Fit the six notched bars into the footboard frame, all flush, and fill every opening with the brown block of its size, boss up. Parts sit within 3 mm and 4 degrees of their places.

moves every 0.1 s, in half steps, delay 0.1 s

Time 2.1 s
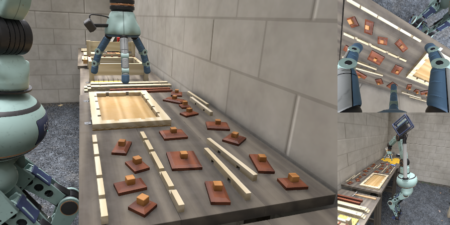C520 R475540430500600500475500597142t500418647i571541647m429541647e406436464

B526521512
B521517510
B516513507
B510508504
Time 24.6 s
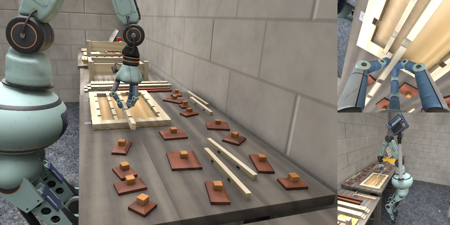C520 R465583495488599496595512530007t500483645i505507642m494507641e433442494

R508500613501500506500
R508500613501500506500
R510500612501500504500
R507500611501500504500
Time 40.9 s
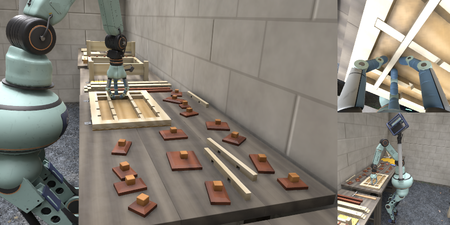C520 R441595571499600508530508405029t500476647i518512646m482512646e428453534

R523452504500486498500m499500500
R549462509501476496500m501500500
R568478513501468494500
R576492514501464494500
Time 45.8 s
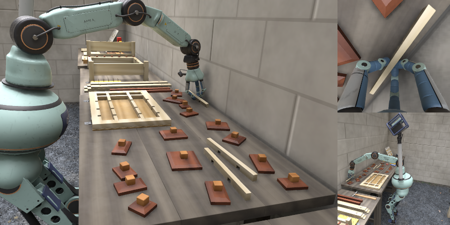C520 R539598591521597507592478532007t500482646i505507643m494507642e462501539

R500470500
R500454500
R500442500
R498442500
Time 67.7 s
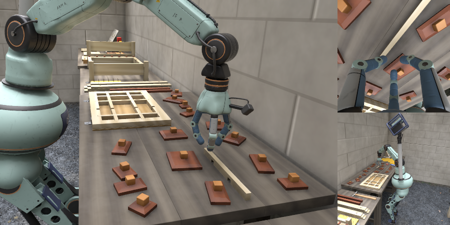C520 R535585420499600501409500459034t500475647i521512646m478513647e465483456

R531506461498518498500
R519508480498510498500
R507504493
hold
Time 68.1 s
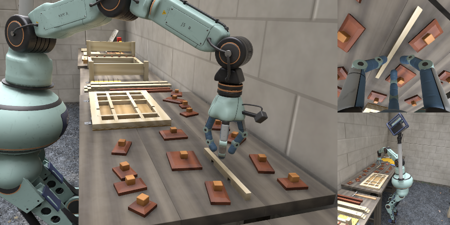C520 R541586413500600500405500470034t500475647i521512646m478513647e468495451

hold
hold
hold
R505532503
R505558507502498500500
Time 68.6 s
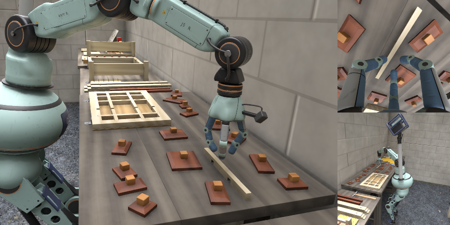C520 R541586413500600500405500470034t500475647i521512646m478513647e468495451

R505558505
R502538502500500500500t500504500i497498500m503498500
R500524500t500506498i493496498m507495497
R500514500t500503500i498499500m503498500
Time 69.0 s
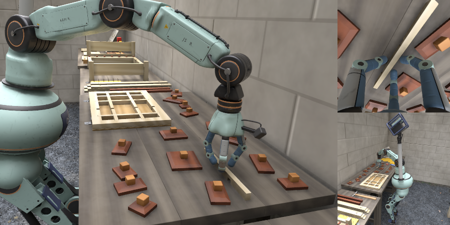C520 R542596414500600501405500469034t500475647i521512646m478513647e470502451

Rt500506498i492496497m508495497
Rt500498501i502501501m498501501
R500500500t500505499i494496498m506497498
Rt500513494i485491492m515491492
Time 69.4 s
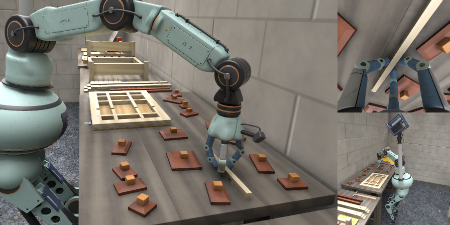C520 R542598414500600500405500469021t500480646i515509645m485509645e470503451

Rt500522489i475485483m525485483
Rt500521488
R500498500t500522488i483486487m517486487
R500492500i483486487m517487487
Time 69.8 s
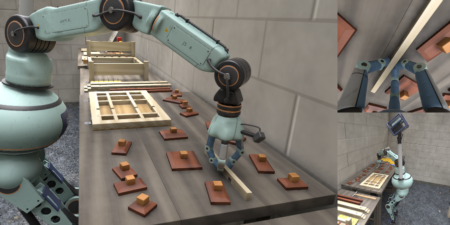C520 R542599414500600500405500469008t500482645i505507641m494507641e470503451

R500480500
R500460500i483486486
R500442500m517486486
R498436500
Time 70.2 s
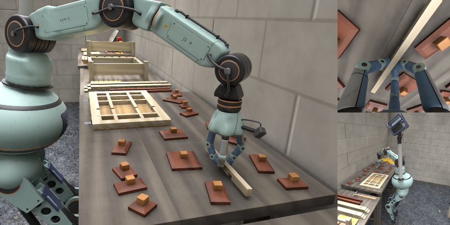C520 R542596414500600500405500469007t500483645i505507642m494507642e469500451

R498444500
R500466500
hold
hold
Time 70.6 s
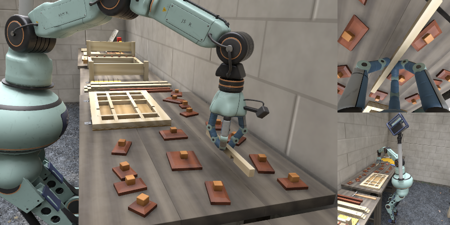C520 R542583414500600500405500469007t500483645i505507642m494507642e468494452

hold
R481500526500490500500
R462500554498478498500
R446498576498470498500
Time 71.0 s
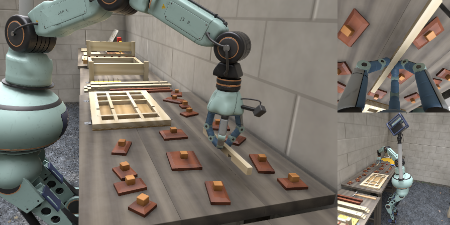C520 R540583416500600500406500467007t500483645i505507642m494507642e467491453

R436500588498466500500
R434500590498464500500
R432500591498464500500
R432500591498464500500
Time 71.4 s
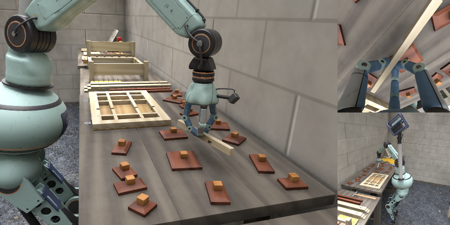C520 R526583436502600498419500442007t500483645i505507642m494507642e460471464

R434500590498464500500
R434500590498464500500
R434500590496464501500
R434500590496464503500
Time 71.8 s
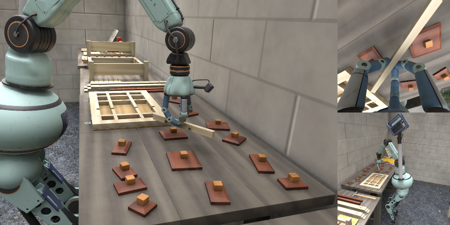C520 R513583453503600496435499424007t500483645i505507642m494507642e452458475

R433500593498464502500
R434500590498464502500
R434500590496464503500
R434500590496464501500
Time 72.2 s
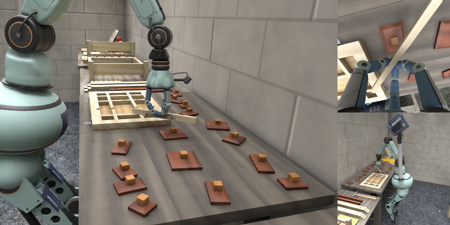C520 R496583475504600494461496408007t500483645i505507642m494507642e444450486

R436500590498464500500
R434500590498464502500
R434502590496464503500
R435502592496464503500
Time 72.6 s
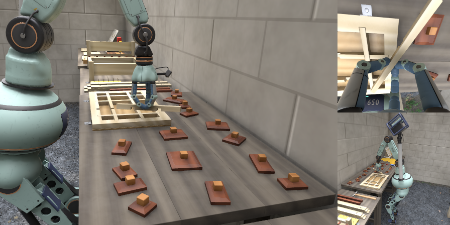C520 R481583494506600492488493401007t500483645i505507642m494507642e436444495

R436500590496464503500
R434500590496464503500
R438502588496466503500
R447512574496472503500
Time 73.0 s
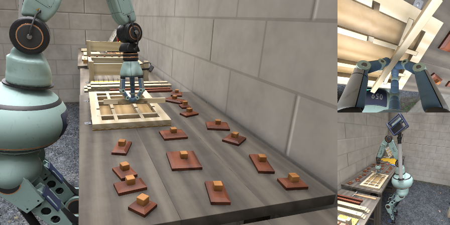C520 R467583514507599490515489402007t500483645i505507642m494507642e429442504

R458522557498476502500
R476530535498484502500
R491530516500492502500
R497520505
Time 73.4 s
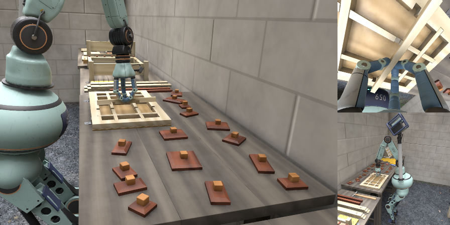C520 R459587524508599489530487406007t500483645i505507642m494507642e429443511

hold
hold
hold
hold
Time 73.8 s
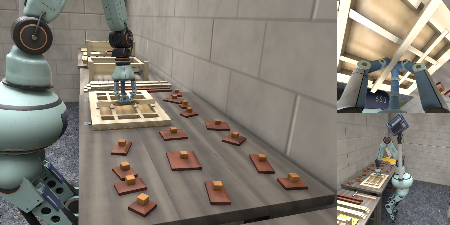C520 R458589524507599489531488406007t500483645i505507642m494507642e431445513

R500504500502500500500
R500508500502498500500
R500512500502498500500
R500514502
R496512501500500502500
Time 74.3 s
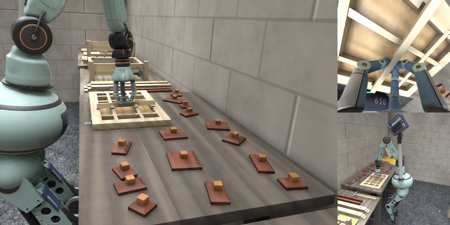C520 R459590524507599490531488406007t500483645i505507642m494507642e432446513

R494508499
R496504501498500502500
R496504503
R497504505502500502500
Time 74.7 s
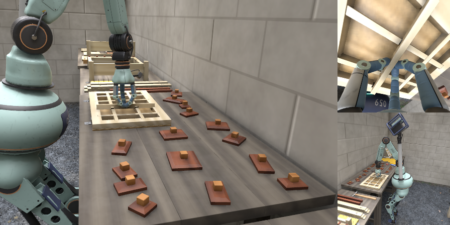C520 R458592525507599491531489406007t500483645i505507642m495507642e434447514

R496504503505500503500
R498506498511500506500
R497508496518500507500
R497512496520500506500
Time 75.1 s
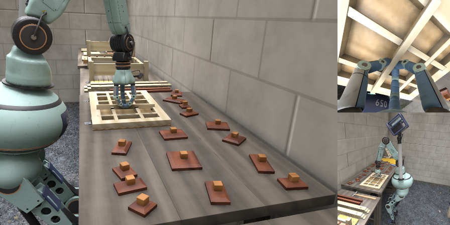C520 R458593525504600494532493405008t500484645i505508642m495508642e435447513

R499514496515500505500
R502516498509500502500
R500516498
R500510498
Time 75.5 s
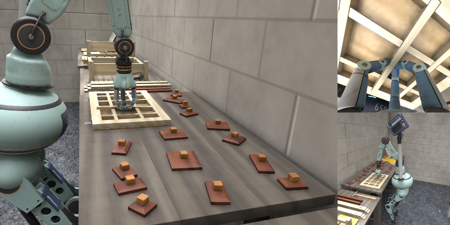C520 R458596525500600505531505405007t500484645i505508642m494508642e439449511

R500504500
R500504500
hold
hold
Rt500511495i491492494m509492494
